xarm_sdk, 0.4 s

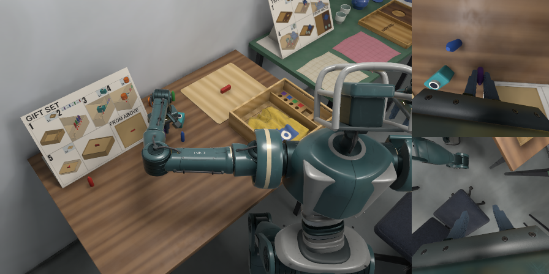R 312 -311 177, 1 -1 -100, 96 27 0, 55. L 358 570 45, 9 6 -99, -52 85 0, 15. Base. Camera -618 383 1172, 64 1 -76, 2 -100 1
right.set_servo_cartesian([311.5, -310.9, 177.1, 179.8, 0.4, 105.6])
right.set_gripper_position(422)
left.set_servo_cartesian([357.6, 569.8, 44.9, 179.8, 6.0, -148.6])
left.set_gripper_position(116)
base.move(0.0, 0.0, 0.0)

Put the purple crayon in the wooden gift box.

right.set_servo_cartesian([311.4, -311.0, 177.1, 179.8, 0.4, 105.6])
left.set_servo_cartesian([357.3, 569.8, 92.8, 179.8, 6.1, -148.6])
left.set_gripper_position(79)
base.move(-0.1, 0.1, 0.0)
